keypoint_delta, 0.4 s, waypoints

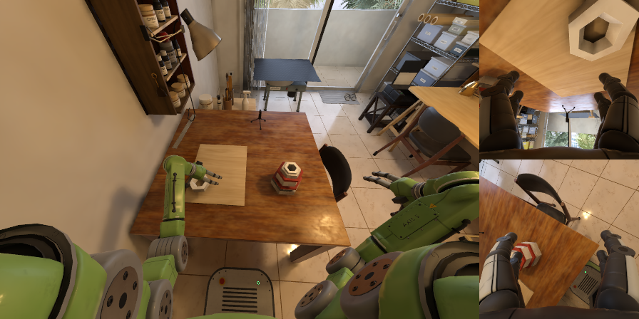R 531 534 270, 17 88 44, 45 33 -83, 126, tips 18 -74 147, 18 74 147, -18 74 147, -18 -74 147. L -169 720 480, 34 85 40, -81 5 59, 125, tips 19 70 146, 18 -70 147, -18 -70 147, -18 71 147. Base. Camera 861, 0 78 63, 100 0 0

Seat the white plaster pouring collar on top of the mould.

R500500500500500500500499500i500500500m500500500 L430542466476466529509479564t500500500i500500500m500500500r500500500 B500500500
